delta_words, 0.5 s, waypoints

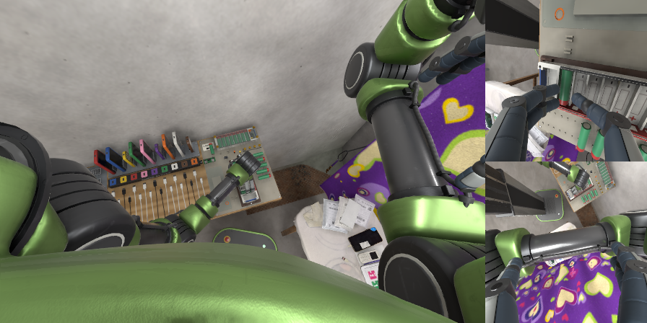R 243 192 139, 0 100 0, 17 0 99, 126, tips 0 -75 146, 12 74 147, -12 74 147. L 25 913 278, 11 93 -35, -29 37 89, 17, tips 0 17 145, 12 -18 146, -12 -16 146. Base. Head 10 66. Camera 1814, 0 91 41, 100 0 0

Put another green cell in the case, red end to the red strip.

R right 1 away 1 tipaway 0 L right 48 up 3 away 178 tipaway 13 cw 2 tipleft 4 open 2t500502500i500500500m500499501 B500500500 E500500
